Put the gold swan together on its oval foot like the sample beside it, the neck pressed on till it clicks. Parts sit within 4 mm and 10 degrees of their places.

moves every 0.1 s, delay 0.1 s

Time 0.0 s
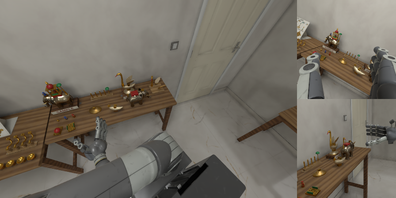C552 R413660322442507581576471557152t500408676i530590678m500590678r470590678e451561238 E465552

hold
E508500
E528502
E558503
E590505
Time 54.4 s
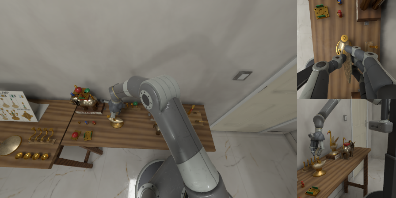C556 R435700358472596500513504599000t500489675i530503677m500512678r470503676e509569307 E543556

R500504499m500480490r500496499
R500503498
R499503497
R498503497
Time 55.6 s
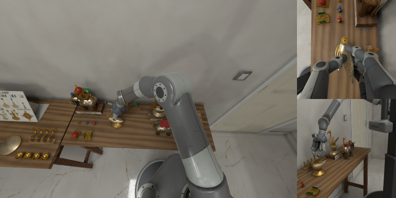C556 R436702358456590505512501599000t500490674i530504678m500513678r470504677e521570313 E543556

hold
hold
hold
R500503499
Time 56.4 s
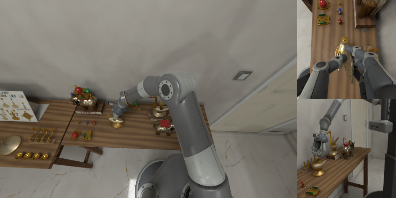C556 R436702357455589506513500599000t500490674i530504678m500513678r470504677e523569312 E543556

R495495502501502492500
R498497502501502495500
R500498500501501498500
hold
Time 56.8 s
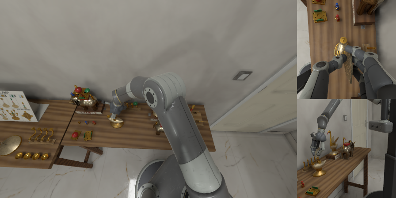C556 R435700358465593508516498599000t500490674i530504678m500513678r470504677e512566306 E543556

hold
hold
hold
Rt500512495m500478489
hold
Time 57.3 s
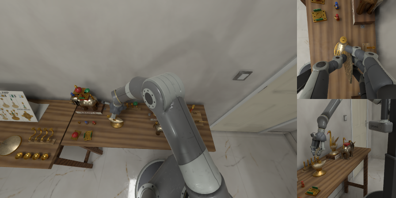C556 R435700358466594508516497599000t500490674i530504678m500513678r470504677e512565305 E543556

hold
R500500501498500500500
R500500501496500500500
R500500501495500500500
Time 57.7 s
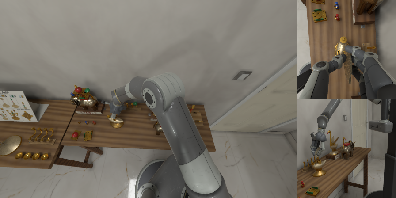C556 R435700358466594507516498599000t500489674i530504678m500512678r470504677e512566306 E543556

R500500500495500500500
R500502499
R500505500
R501506500
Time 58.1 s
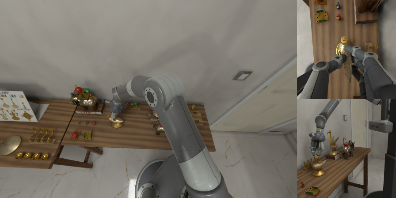C556 R435700358466594501516504599000t500489674i530504678m500512678r470504677e513568308 E543556

R501505500
R500503498
R499503497
R498504497
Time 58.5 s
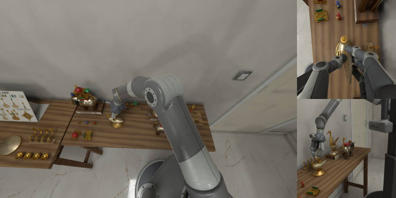C556 R435701358466594502516504599000t500489674i530504678m500512678r470504677e512569309 E543556

R498504496
R498505497500500503500
R499506499501499507500
R503508499502500510500
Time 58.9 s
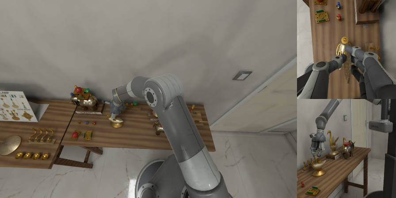C556 R434701357464593502516504599000t500489674i530504678m500512677r470504676e513569309 E543556

R506507499503500511500
R506503500503500510500
R505502499502500507500
R502501499501500504500
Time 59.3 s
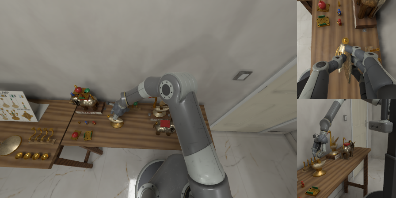C556 R436704357451587505515502599000t500489674i530504678m500512677r470504677e526572315 E543556

hold
hold
hold
hold
hold
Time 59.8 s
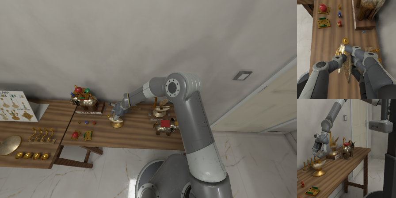C556 R436704357448585506515502599000t500489674i530504678m500512677r470504677e530573317 E543556

R501501501498500501500
R502503502495500501500
R502504504492500501500
R500504505490500502500t500509497i500500499m500484493r500496499
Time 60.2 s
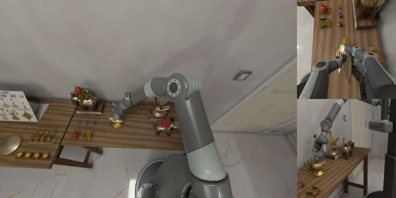C556 R436705357447585502515508599000t500489674i530504678m500512677r470504677e531576318 E543556

R500503503493500501500t500503499i500500499m500494498r500499500
Rt500499500i500501500m500501500r500501500
R499502499t500498500i500503501m500502500r500502500
Rt500497500i500504501m500503500r500504500
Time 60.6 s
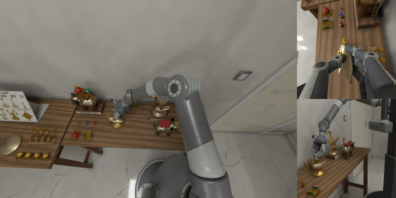C556 R437706358446584495515516598002t500488675i530504677m500514678r470505677e533580321 E543556

Rt500496500i500506501m500504500r500504500
Rt500489500i500517500m500509499r500512500
Rt500490501i500519500m500506500r500512501
Ri500514500m500502500
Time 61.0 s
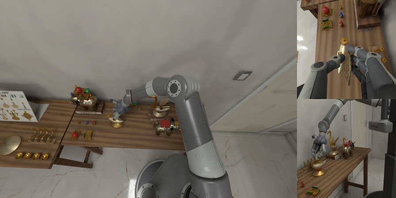C556 R436706358446584495515516598015t500482675i530514678m500520678r470512677e533580321 E543556

Rt500498501i500504501
Ri500498500r500503500
Ri500497500
Rr500501500
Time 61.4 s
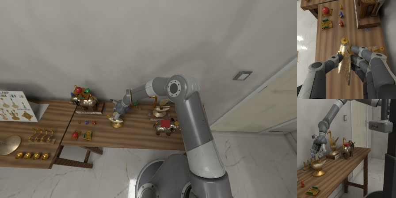C556 R436706358446584495515516598019t500477676i530522678m500520678r470519678e533580321 E543556

hold
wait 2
R503496501
R506492502
R511486504
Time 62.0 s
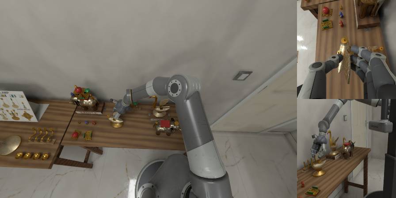C556 R437705359446584495515516598019t500477676i530520678m500520678r470520678e534580321 E543556

R516481505
R522477504
R527476501501500500500t500496500i500504500m500505500r500505500
R533477496502500499500t500495500i500505500m500506500
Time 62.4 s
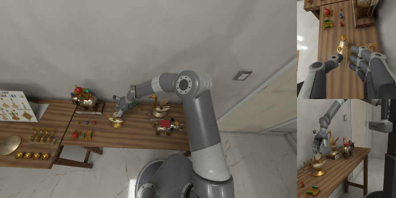C556 R445696360446584495515515598019t500477676i530520678m500520678r470520678e540573319 E543556

R538480490503499499500t500495500r500505500
R543485486503499499500
R547488484504499499500
R549490485504499499500
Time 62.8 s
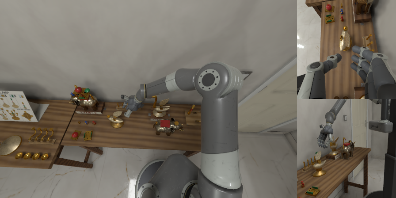C556 R463688355447585500515510598030t500473676i530525678m500526678r470525678e552562312 E543556

R551491487504499499500
R552492489504499498500
R552494490504499498500
R551495491504499499500
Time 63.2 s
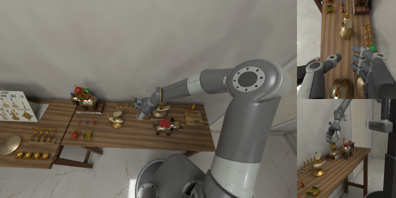C556 R486684350449586506514502599030t500472676i530525678m500526678r470526678e569552303 E543556

R552496492505499499500
R553496493505499499500
R552497493504499499500
R552498494504499499500
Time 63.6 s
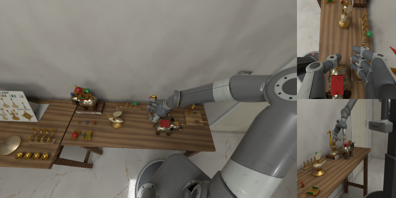C556 R510682346450586512513493599030t500472676i530525678m500526678r470526678e585548292 E543556

R553499494505499499500e537501471
R553500494505499499500e536504470
R553501494505500499500
R553503495506500499500
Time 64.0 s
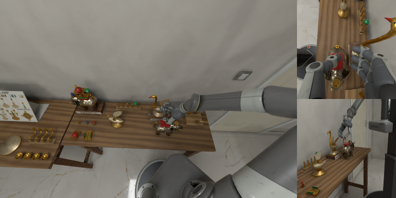C556 R534682344451585518511485598030t500472676i530525678m500526678r470526678e601548279 E543556

R552504495506499499500
R553505496505499499500
R553506497506499499500
R552508497506499499500
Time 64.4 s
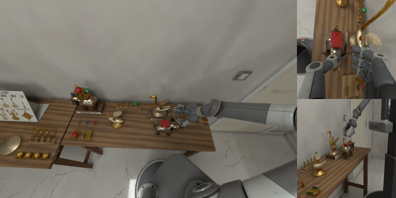C556 R557684342452584526510476597030t500472676i530525678m500526678r470526678e615552264 E543556

R552509497506499500500
R552511497507499500500
R551513497507500499500
R550516498507500499500
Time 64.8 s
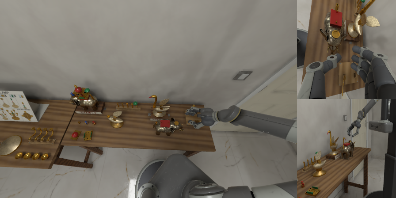C556 R581688340452581534508466594030t500472676i530525678m500526678r470526678e628562250 E543556

R549518499507499499500
R549522499507499500500
R547525500507499500500
R544529501508500500500
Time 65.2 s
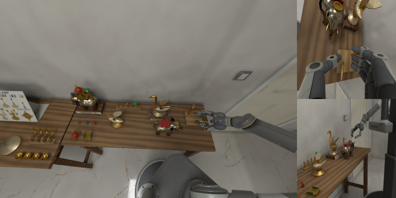C556 R603697340451577542507456589030t500472676i530525678m500526678r470526678e638577238 E543556

R540533501508500500500
R533532501508499500500
R526529502507500500500
R517522502504500499500
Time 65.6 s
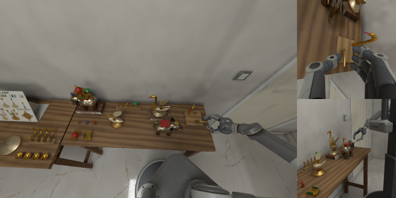C556 R619711341450571550506445583030t500472676i530525678m500526678r470526678e645598230 E543556

R511514501503500499500
R505506501
hold
hold
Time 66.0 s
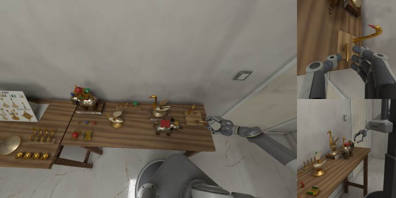C556 R624716341450569553505442581030t500472676i530525678m500526678r470526678e646608228 E543556

hold
R500500500
hold
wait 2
R498503502
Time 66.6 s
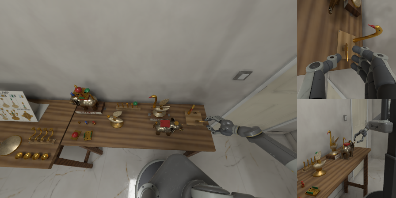C556 R624716341450569553505442581030t500472676i530525678m500526678r470526678e647607228 E543556

R496506504
R493510507
R490513510t500504500i500496500m500496500r500496500
R488516512t500505500r500495500
